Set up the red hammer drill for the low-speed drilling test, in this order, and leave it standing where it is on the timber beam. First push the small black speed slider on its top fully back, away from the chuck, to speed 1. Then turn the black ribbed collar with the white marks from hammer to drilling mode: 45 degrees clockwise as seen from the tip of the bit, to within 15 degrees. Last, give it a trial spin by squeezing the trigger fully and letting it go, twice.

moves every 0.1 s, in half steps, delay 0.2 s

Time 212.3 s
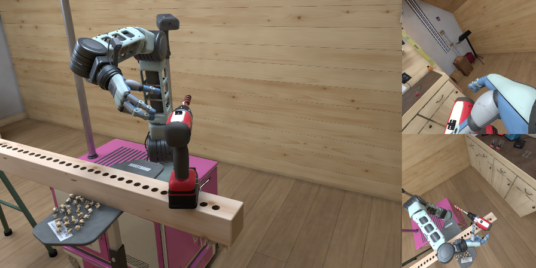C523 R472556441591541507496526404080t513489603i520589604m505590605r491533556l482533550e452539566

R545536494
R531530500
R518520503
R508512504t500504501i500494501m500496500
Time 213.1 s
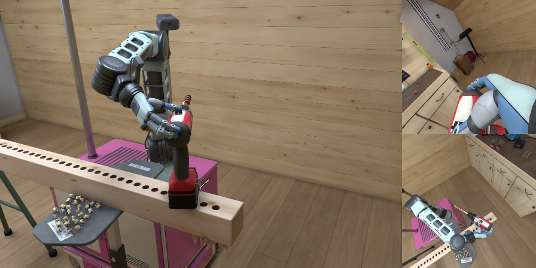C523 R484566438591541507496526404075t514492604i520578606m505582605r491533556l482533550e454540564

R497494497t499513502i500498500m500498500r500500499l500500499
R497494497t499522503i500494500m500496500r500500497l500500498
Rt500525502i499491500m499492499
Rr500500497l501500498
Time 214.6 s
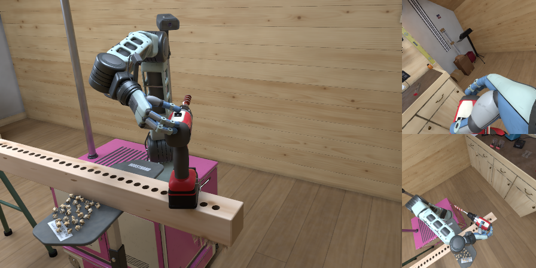C523 R483564437591542508497525403057t515502605i520569605m506576605r492533552l482533546e455540563

R485472504476476515500t498494499r500501503l500500501
R488478508475474516500l500500501
R491486511476474515500i500503500r500500502l500500501
R492490512475474513500r500500501l500500501
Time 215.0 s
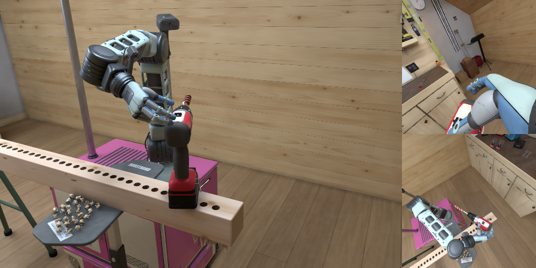C523 R480559438584552514510511401076t514494605i520583606m506584606r492533553l482533547e454541560

R493494514475474513500r500500501l500500501
R493494514476474515500l501500501
R493496514475474516500l501500501
R493496514475476516500
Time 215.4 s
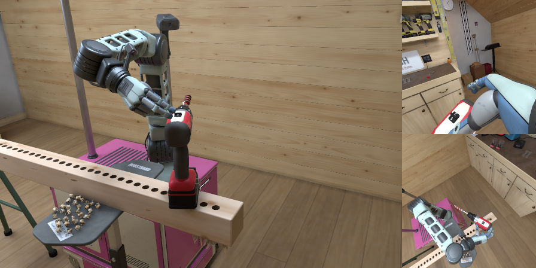C523 R478558440574564519529494405079t513493604i520586605m506585605r492534555l482533549e454541557

R493494514476476515500l500500501
R493494514476474515500
R494496515476474515500
R494494515476476515500
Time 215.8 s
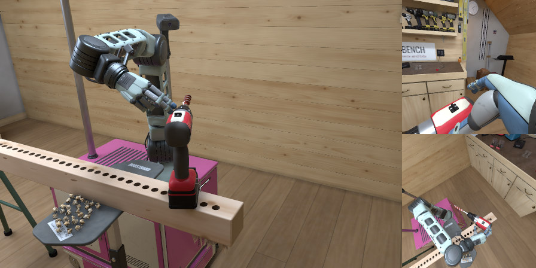C523 R477558442562576518548481414079t513493604i520586605m506585605r492534556l482533550e453542556

R494494515476476515500
R493496516476474515500
R493496516476474515500
R494496515476474515500
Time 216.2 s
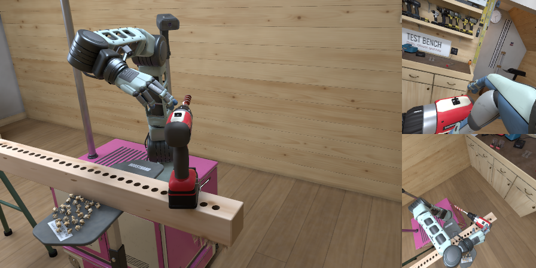C523 R475558444549586514566473430079t513493604i520586605m506585605r492534556l482533550e453542555

R494494515476476515500
R494494515476476515500
R495496512482482513500
R495498510488488508500
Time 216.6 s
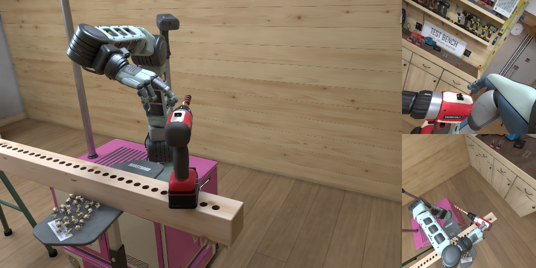C523 R473558447537593506581471450079t513493604i520586605m506585605r492534556l482533550e453542555

R498498507494492502500
R498496504498498501500
hold
hold
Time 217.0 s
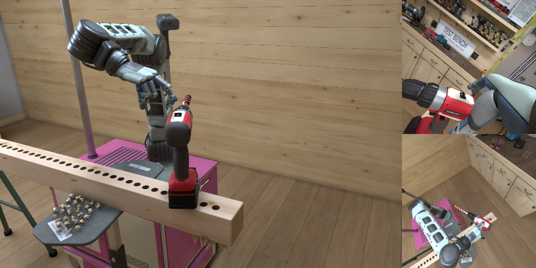C523 R472558448531595500588471461079t513493604i520586605m506585605r492534556l482533550e453542556

R505500509497496503500t499501500i500499500m500499500
R511500517493492504500t499505501m500498500
R519500529488488508500t499500500m500499500
R525500539482482510500t500499500
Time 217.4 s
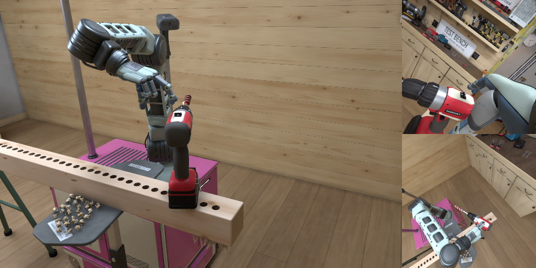C523 R472558449530596499589472463079t513494604i520585606m506585605r492534556l482533550e453541556

R530502548479478512500
R533504548478478514500t500503500i500496500m500496500
R533508545478478514500t500504501i500498501m500498500
R528516539482480513500t500516502i499493501m500492500r500500498l500500498
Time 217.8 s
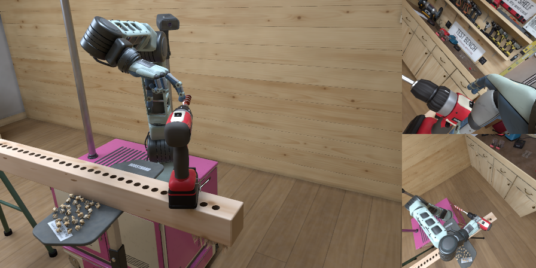C523 R478559456524597491594475477078t512494605i520585605m506584605r492534556l482533550e453540564

R520528527486486509500t500502500i500499500m500499500r499500500l501500500
R516536516491492505500t501512501i500494501m500493500r500500499l500500499
R512540508t500493498i500502499m500502500r500500501l500500501
R510540502t500501500i500499500m500498500r500501500
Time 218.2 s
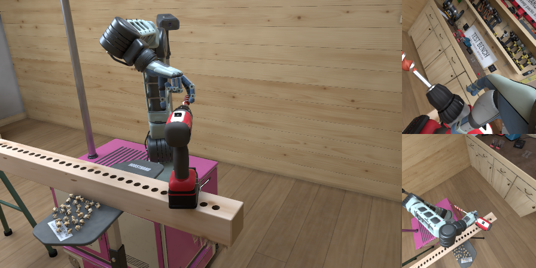C523 R484563463517596480598481494061t512504606i520579607m506578605r492534555l482533549e453538574

R506530500t500511499i500495500m500494499r500500498l500501498
R501518502t500495499i500502499m500503500r500500501l500500501
Rr500500501l500500501
Rt500490498
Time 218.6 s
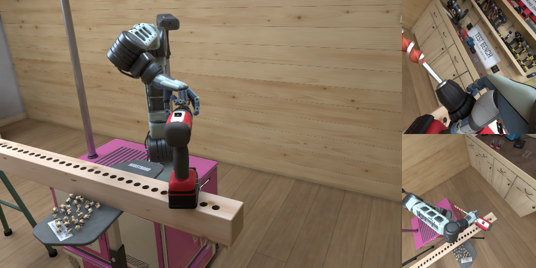C523 R486572464516596479598482496058t513506606i520577606m506576605r492534555l482533549e453538575

Rt500500499i500498499m500495499
Rt500511500i500488500m500489500
Rt500513500i500488500m500488500
Rt500508500i500493500m500497500
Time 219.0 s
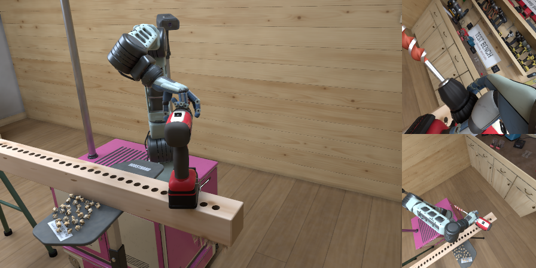C523 R486573463516596479598482496068t512498604i520580605m506579605r492534556l482533550e453538575

Rt501508500i500498500m500496499r500500499l501500499
Rt501521498i499491500m499490498r500500497l501500498
Rt502534493i499485498m499484496
Ri499484498m499484496l501500498
Rt503535491i498481497m500480495r500500498l500500498
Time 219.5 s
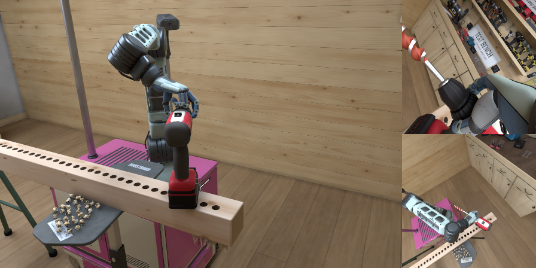C523 R486573463516596479598482496052t513507605i520571605m506572605r492534554l482533549e453538575

Rt503535491r500500498
R498498501499500498500r500500498l500500498
R498498501500500487500r500500498
R496498501499500477500
